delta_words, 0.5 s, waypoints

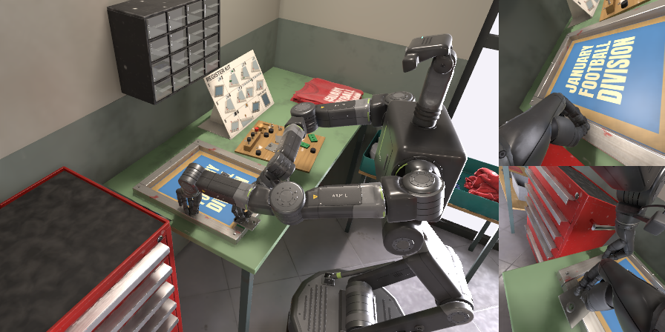R 32 918 887, 0 99 -14, -100 -1 -7, 0, tips 12 51 120, 21 46 122, 2 59 126, -12 47 119, -28 51 110. L -143 935 934, 4 99 -16, 32 -16 -93, 0, tips 12 -43 123, 21 -45 123, 5 -48 124, -12 -51 122, -28 -88 110. Base. Camera 975, 3 61 79, 100 -5 0

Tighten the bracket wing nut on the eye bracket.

R left 6 away 2 cw 20 open 1t508529480i498485491m502485493r500499500l500500500 L right 3 down 19 near 5 tipright 1 open 1t509461475i498518489m500510495r500500500l500501500 B500500500
